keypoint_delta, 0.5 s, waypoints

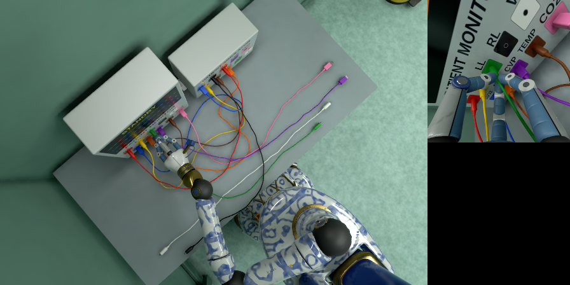R -202 1165 100, -63 31 71, 20 95 -23, 0, tips 0 -13 144, 4 4 146, -4 4 146. Base. Camera 1274, 0 100 8, 100 0 0

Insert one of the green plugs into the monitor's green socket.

R500499500499498501501506499t500509497i489492491m511492491 B500500500
